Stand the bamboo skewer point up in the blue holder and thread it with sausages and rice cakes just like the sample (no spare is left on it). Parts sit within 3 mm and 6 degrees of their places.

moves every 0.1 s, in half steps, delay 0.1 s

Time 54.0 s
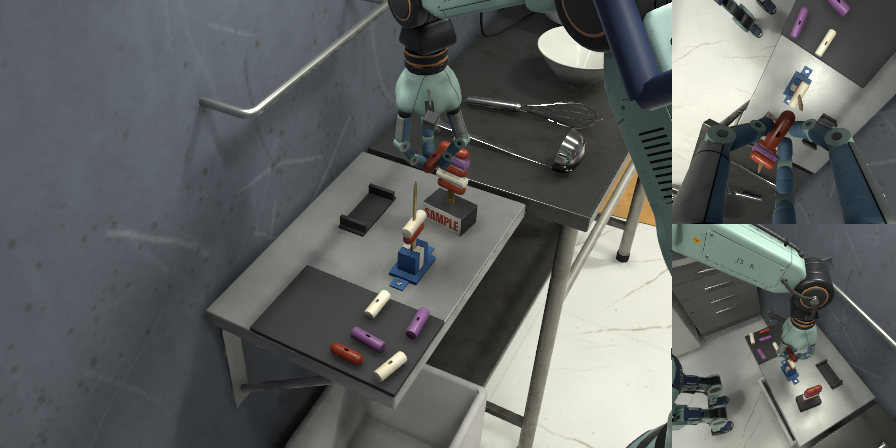C540 R528675494507600496416508554017t500478647i512508645m489508645e563580426

R500500500
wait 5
Rt500506497i499495498m501496499
hold
Rt500506498i497497498m503497498
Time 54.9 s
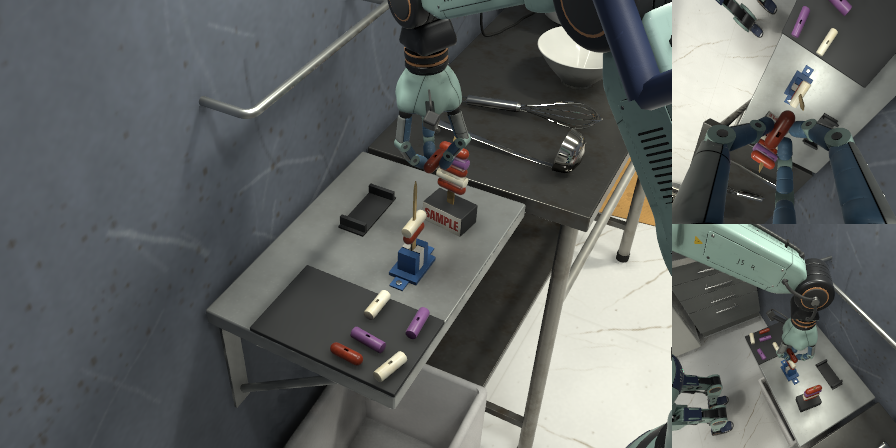C540 R528675494507600496416508554017t500478647i512508645m489508645e563580426

hold
R498500499
R491502496
R484504493
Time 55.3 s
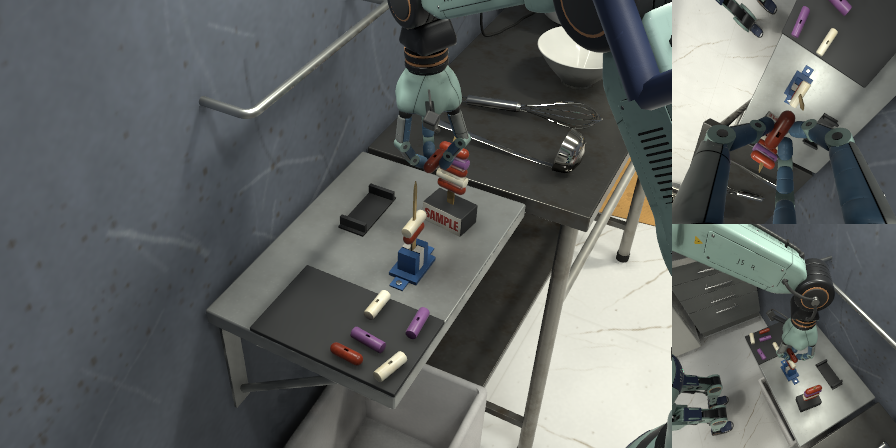C540 R528676494507600496416508554017t500479647i511508645m489508645e562580426

R478504490
R475506487499498502500
R479508488
R484508493
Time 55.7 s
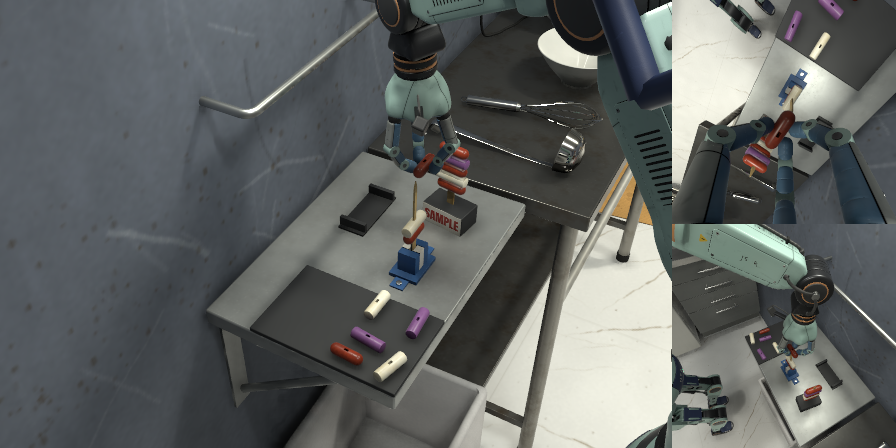C540 R524677491507600496416508553017t500479647i511508645m489508645e561580425

R489508495
R495508498
R498510499
R500512500
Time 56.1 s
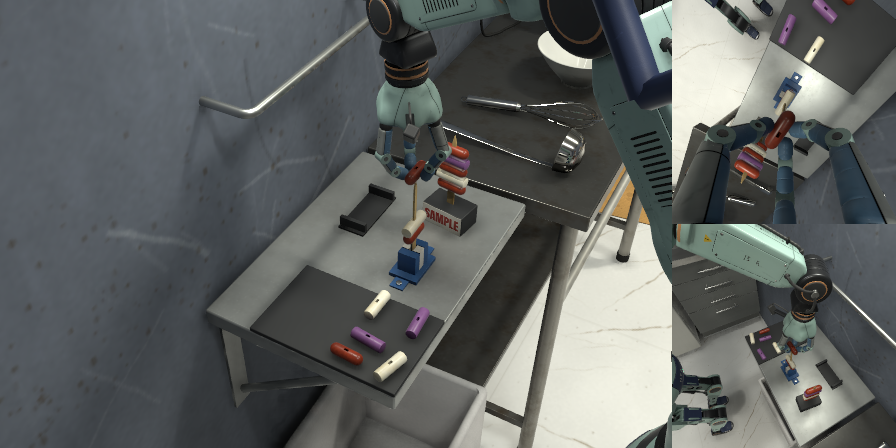C540 R521678490506600496416508553017t500479647i511508645m489508645e560581425

R500512500
R500510500
R500506500
hold
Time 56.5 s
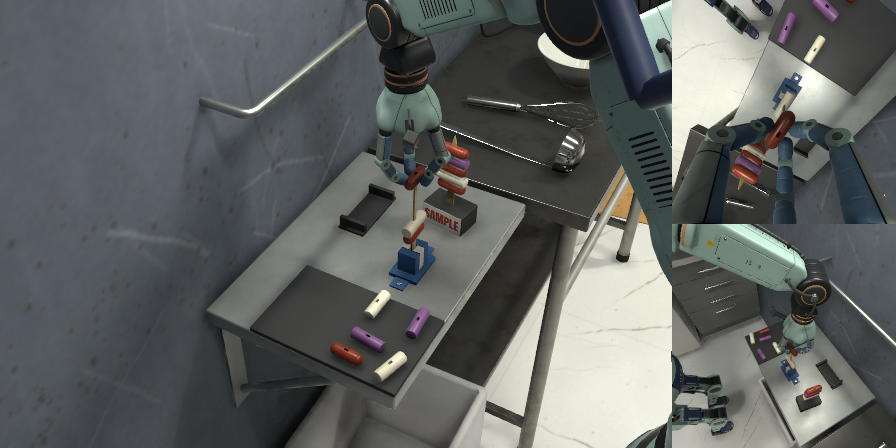C540 R521681490506600495416508553017t500479647i511508645m489508645e559582426

hold
R500514500
R500528500
R500542500
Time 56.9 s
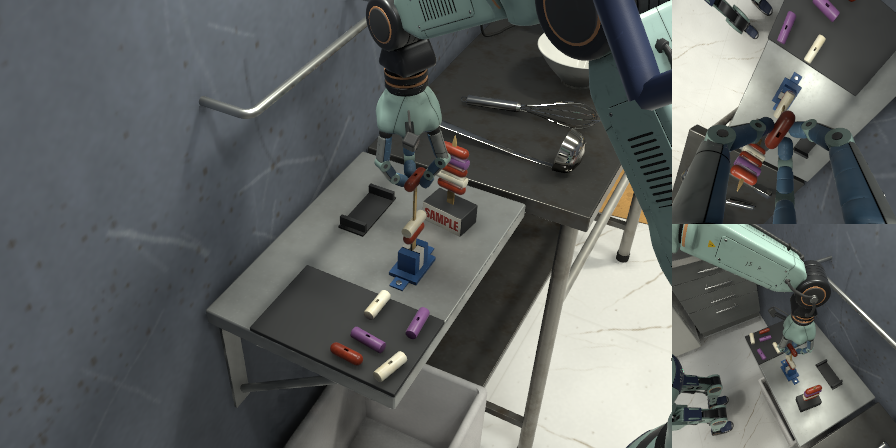C540 R521682490506600496416508553017t500479647i511508645m489508645e559582426

R500550500
R500554500
R498548499
R498534499
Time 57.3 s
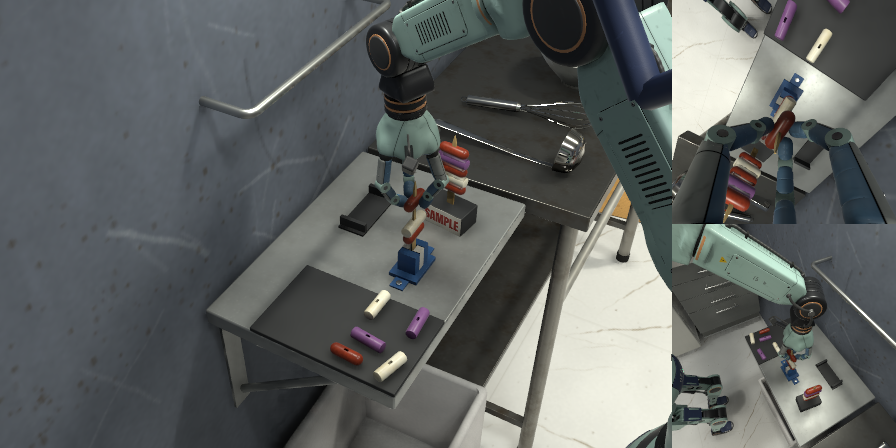C540 R521693490506600495416508553017t500479647i511508645m489508645e557586430

R500520500i498497499
R500510500t500503499i501499500m499499500
Rt500498499i507502501m492502501
R500500500t500495500i511505502m488505502
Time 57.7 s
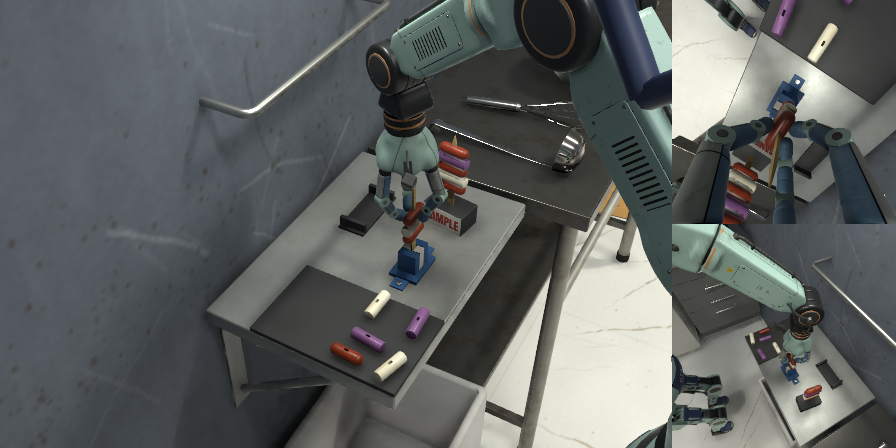C540 R521698490506600495416508553018t500478647i512509645m489509645e555588431

Rt500495500i512505502m488505502
Rt500496500
Ri503501500
Rm499500500
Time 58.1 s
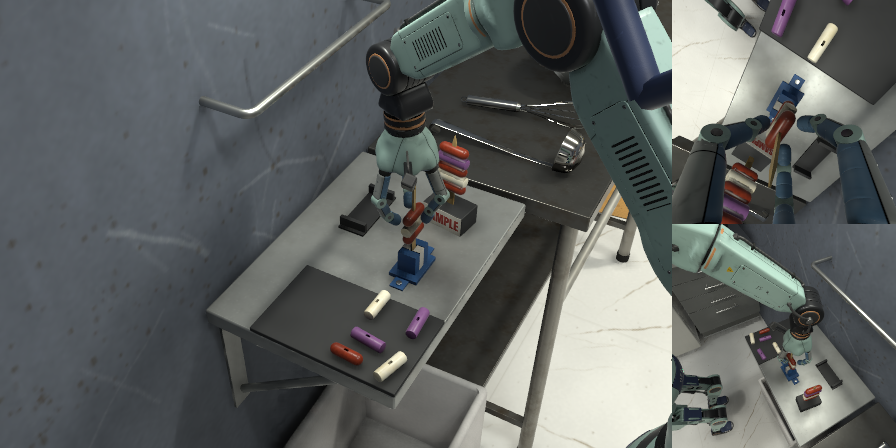C540 R521698490506600496416508553038t500473646i524514647m477514647e556588431

hold
hold
R500476500
R500448500
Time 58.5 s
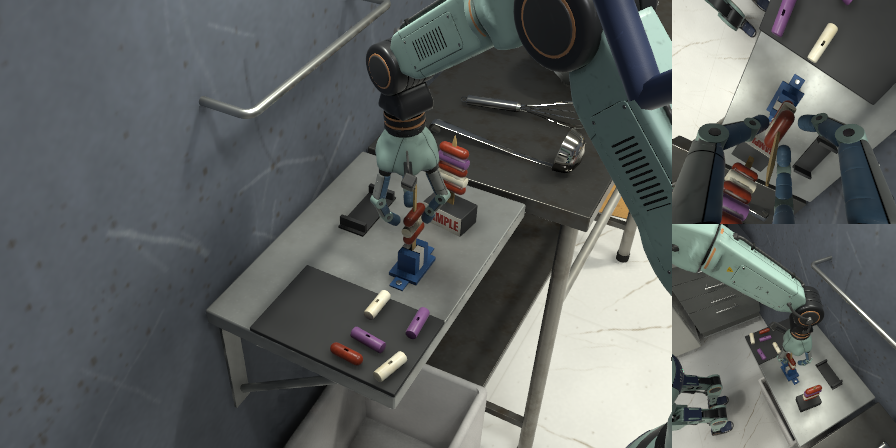C540 R521698490506600495416508553039t500472646i523513647m476514647e556587431

R500420500
R498408495500496500500
R491446472499474502500
R482494448499452502500
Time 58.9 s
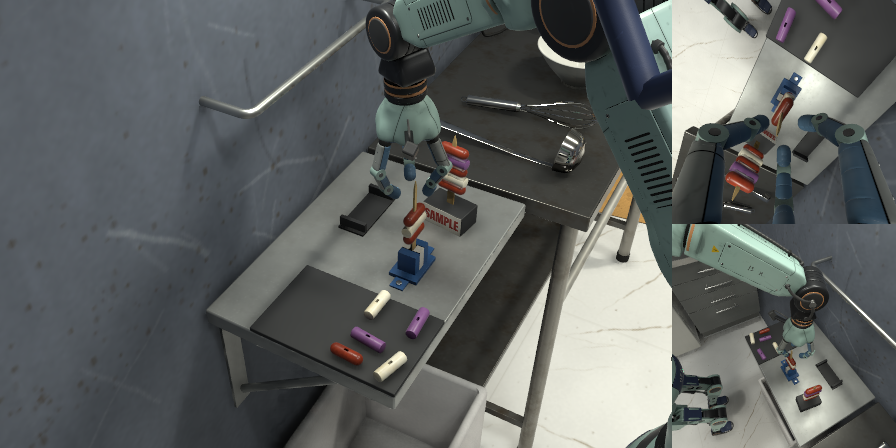C540 R520681489506600496414507550039t500472646i523513647m476514647e559580424

R476530436499440502500
R475548434498436504500
R475556434498436504500
R476558432498438504500
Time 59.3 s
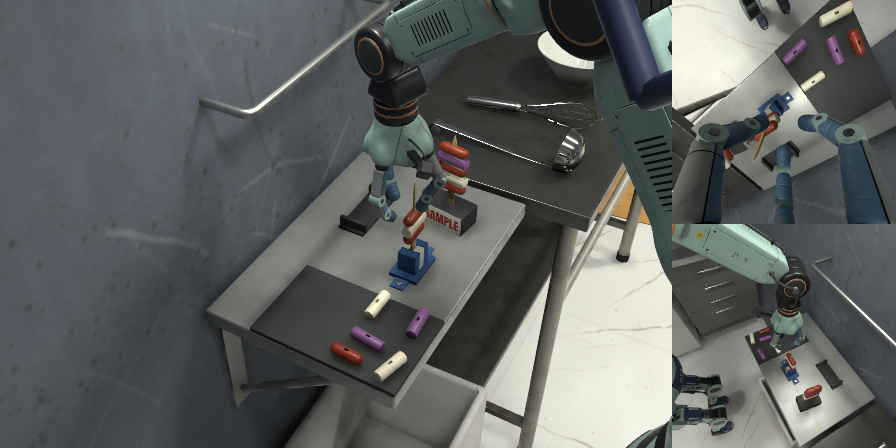C540 R515688475505600498400505505039t500472646i523513647m476514647e557578419

R476556432498438505500
R476556432498436505500
R477556435498438504500
R477556435498438504500
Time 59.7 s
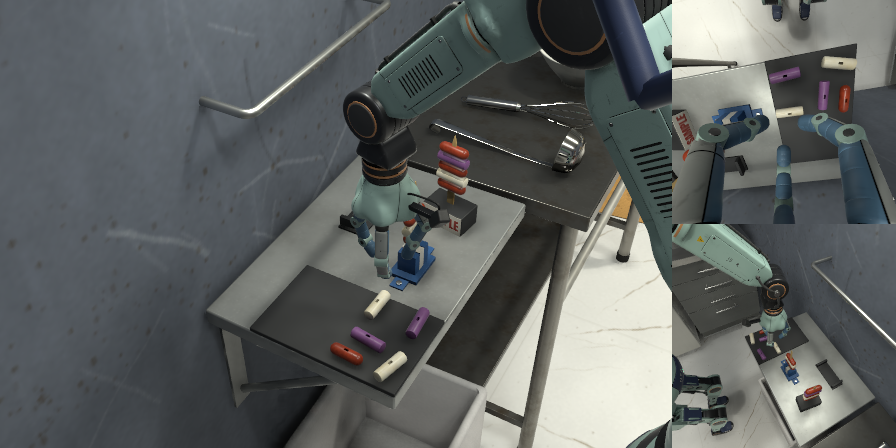C540 R509701460503600499409502458039t500472646i523513647m476514647e552579416

R478550442500444504500
R481542450500452504500
R487528466498468504500
R494516480499482502500
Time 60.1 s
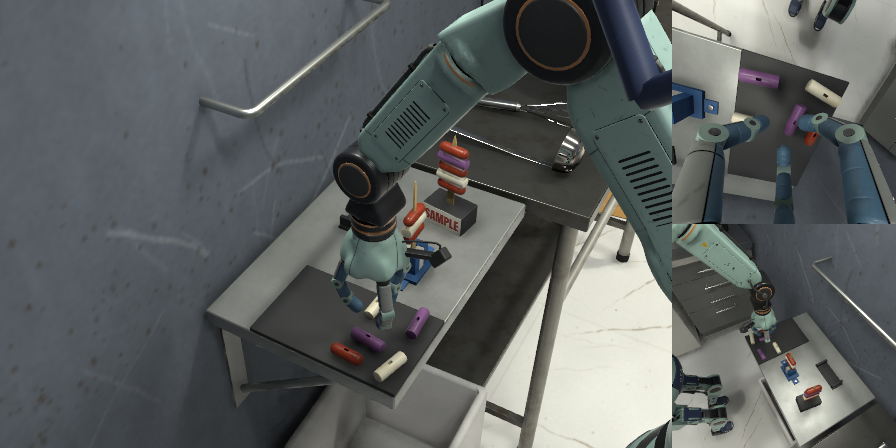C540 R505711448501600500432501426039t500472646i523513647m476514647e548581414

R498508490500490500500
hold
hold
hold
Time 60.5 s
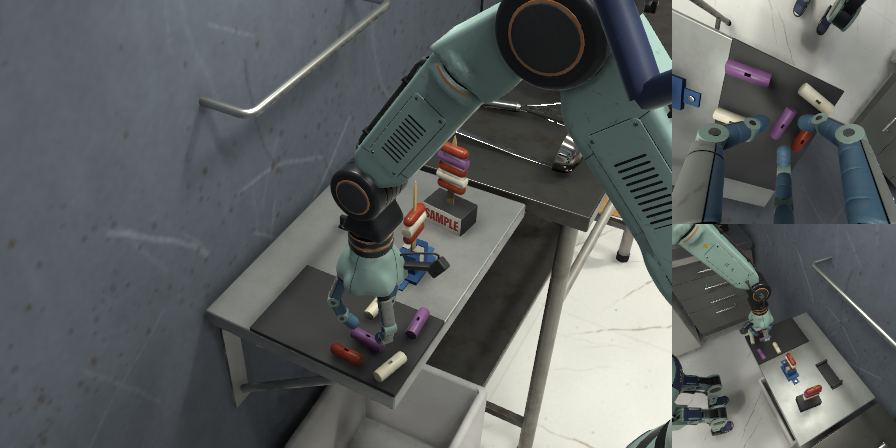C540 R504713446500600500437500422039t500472646i523513647m476514647e547581414

hold
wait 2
R489514499
R481530498
R483536499
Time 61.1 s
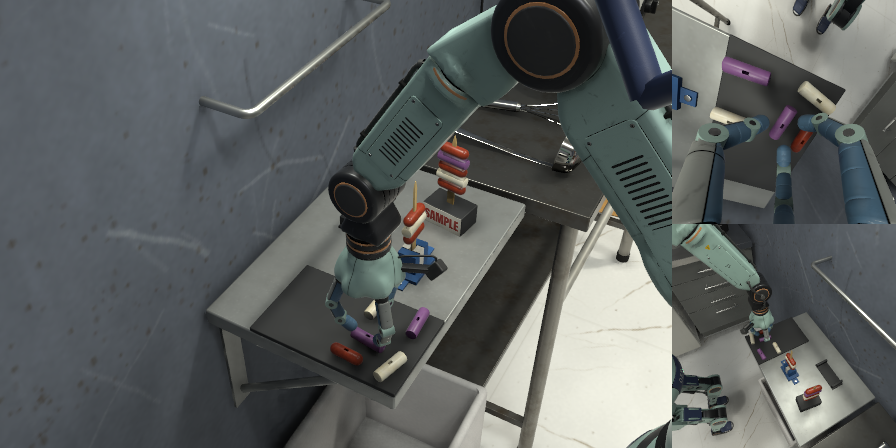C540 R502716446501600500437500422039t500472646i523513647m476514647e545584415

R491532500499502502500
R496526498
R500518500
R500510500
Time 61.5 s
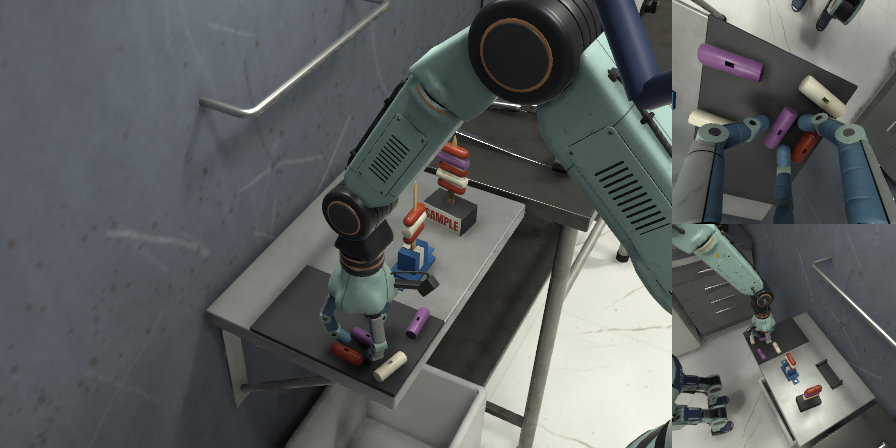C540 R501722446500600499437500423039t500472646i523513647m476514647e542587417

hold
hold
Rt500504500i496498500m504498500
hold
Rt500504500i496498500m504498500
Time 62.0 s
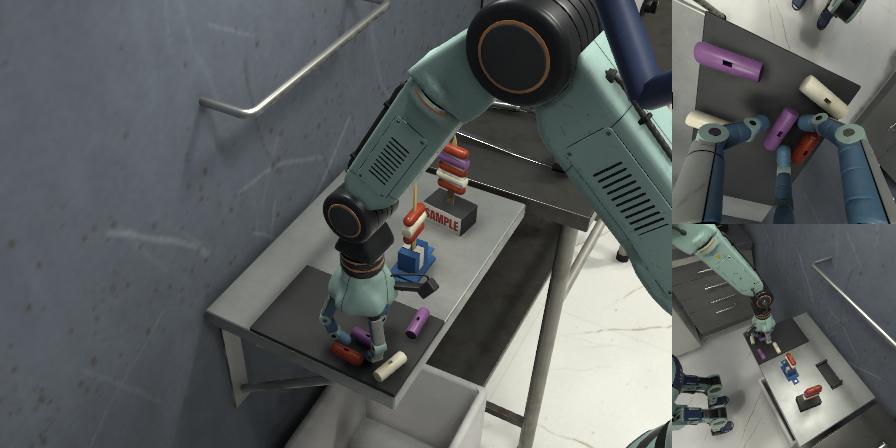C540 R501722446499600500437499423037t500473646i523513647m477513647e542587417

Rt500504500i496498500m504498500
Rt500504500i496498500m504498500
Rt500504500i496498500m504498500
Rt500499500i496497500m504498500
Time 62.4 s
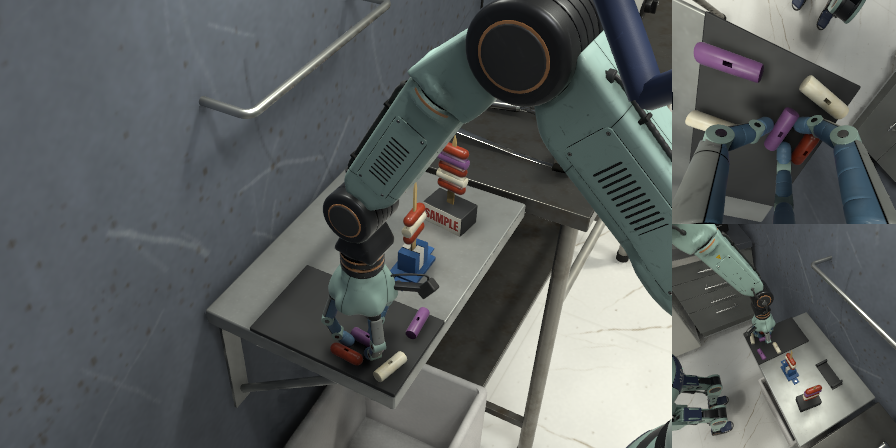C540 R501722446500600500437499423027t500478646i518511647m481511646e542587417

Ri500499500m504497500
Ri501500500m504497500
Rm504497500
Rt500502499i498499499m501499499
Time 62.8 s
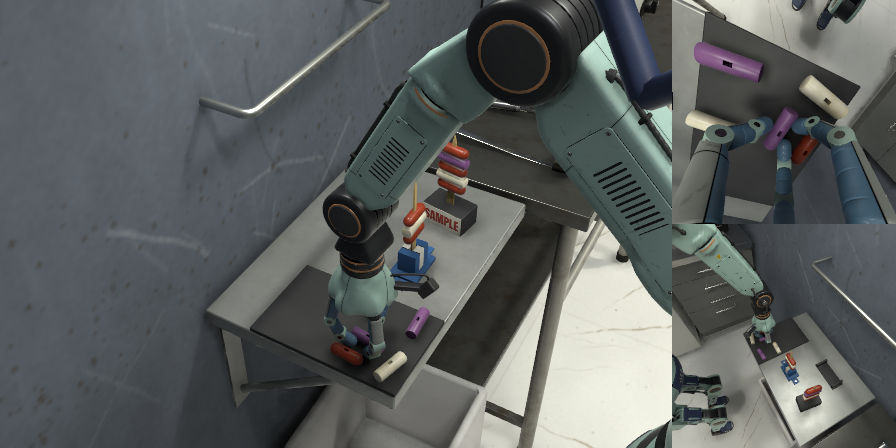C540 R501722446500600500437499423024t500477647i516510647m485509647e542587417

Rt500506498i493496497m504497497
Rt500507498i492495497m505497497
Rt500506498
Ri498497499m504496498
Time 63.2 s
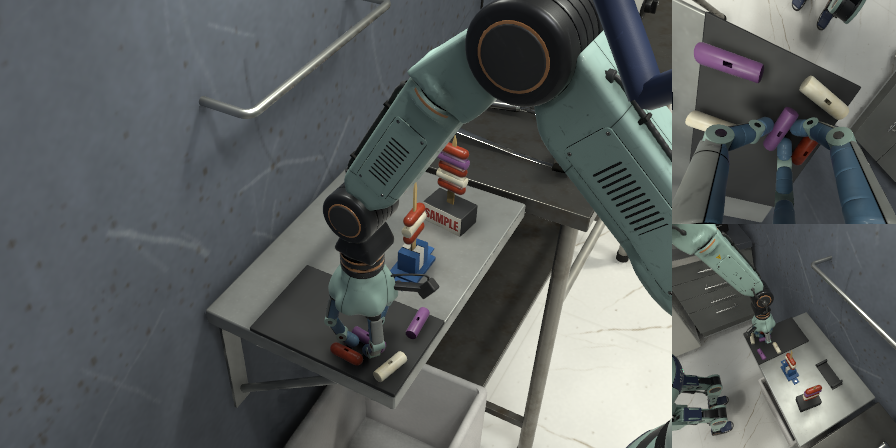C540 R501722446500600500437500423018t500478646i513508645m488508645e541587417

Rm502496499
Ri501497500m501496499
R500498500
R502482501
